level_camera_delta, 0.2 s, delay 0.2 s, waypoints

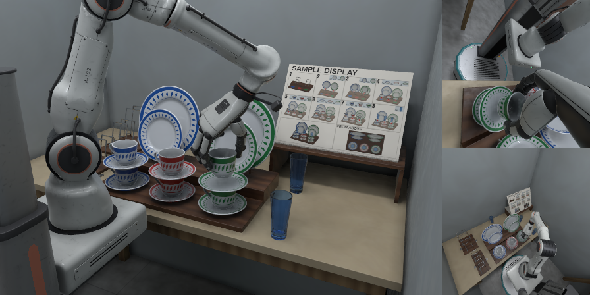R 8 424 1047, 6 93 35, -92 18 -34, 72, tips 22 19 177, 34 113 178, 9 111 178, -14 60 80, -31 59 72. Base. Camera 1367, 0 35 94, 100 -1 0

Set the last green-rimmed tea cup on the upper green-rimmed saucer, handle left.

R500509501500500500486t501514499i500491499m500492499r500500500l501500500 B499500500
